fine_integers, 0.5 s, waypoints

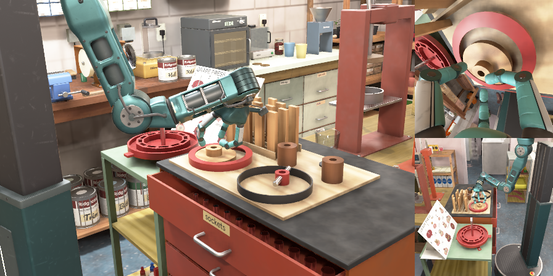R 403 -116 64, 2 46 -89, -88 -41 -23, 49, tips 0 -44 152, 10 6 137, -38 22 152. Base. Camera -541 -871 481, 73 61 -32, 63 -77 -4
40329,-11612,6387,-23173,14014,3127,4949,0,-4397,15210,973,562,13672,-3804,2196,15226,0,0,0

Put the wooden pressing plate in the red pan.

40309,-11600,3623,-23173,14022,3118,4973,0,-4399,15199,996,575,13690,-3811,2254,15231,1,0,0
